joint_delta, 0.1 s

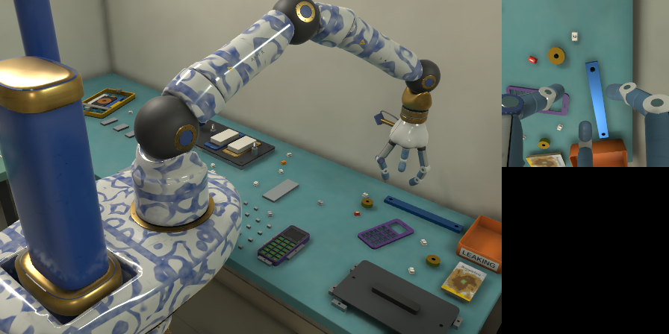R joints 5 60 -37 70 36 62 -3, 588 -239 901, -1 1 -100, 75 -66 -1, 56, tips 0 -36 146, 31 18 146, -31 18 146. Torso joints 580. Base. Camera -438 -591 1516, 67 54 -51, 64 -77 2

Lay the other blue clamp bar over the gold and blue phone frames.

R565552524380482540332502t500499500i501500500m499500500 B500500500
